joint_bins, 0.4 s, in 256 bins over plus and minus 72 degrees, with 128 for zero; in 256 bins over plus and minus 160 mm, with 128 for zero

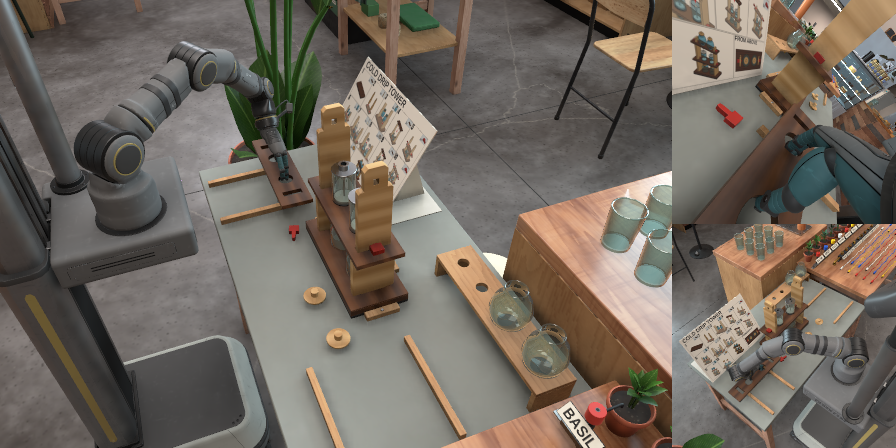R joints -36 68 10 67 -36 77 150, 446 232 69, 0 1 -100, 0 -100 -1, 59, tips 13 6 105, 17 78 107, 4 77 105. Torso joints 576. Base. Camera 173 -1024 1011, 24 70 -67, 94 -34 -3

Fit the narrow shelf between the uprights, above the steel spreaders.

133 98 132 149 130 135 123 139 128 128 128 128 128 128 128 128 128 128 128 128 128
